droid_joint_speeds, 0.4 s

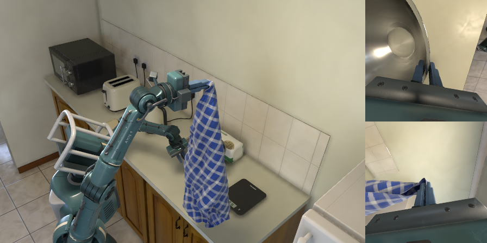R joints 161 7 -118 27 143 -57 -89, 482 -72 844, 87 49 -4, 3 2 100, 2. L joints 74 72 -64 112 75 -94 -30, 457 374 146, 26 12 -96, -88 -37 -29, 15. Torso joints 433. Camera 351 -957 1321, 6 82 -57, 100 -6 2

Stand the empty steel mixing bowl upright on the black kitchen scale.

[0.00, 0.00, 0.00, 0.01, 0.00, 0.00, 0.00, 1.00, 0.19, -0.61, -0.16, -0.49, -0.13, -0.06, -0.08, 1.00, 0.000]
